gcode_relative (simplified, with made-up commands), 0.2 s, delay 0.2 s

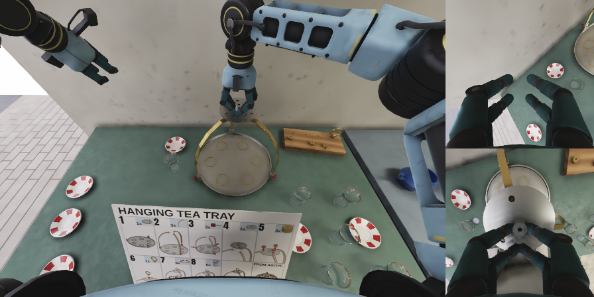R 525 -44 316, -1 -3 -100, -24 -97 3, 14, tips 19 -15 130, 19 15 131, -19 5 127, -19 -5 127. L 580 327 409, 64 0 -77, -54 -71 -45, 21, tips 19 18 131, 19 -18 131, -19 -18 131, -19 18 131. Base. Head 0 52. Camera 130 1 634, 61 0 -79, 0 -100 0

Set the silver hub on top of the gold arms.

T1 G91 G1 X0.3 Y0.2 Z-4.6 A0.0 B0.0 C0.0 S0.0
T2 G91 G1 X0.0 Y0.0 Z0.0 A0.0 B0.0 C0.0 S20.7
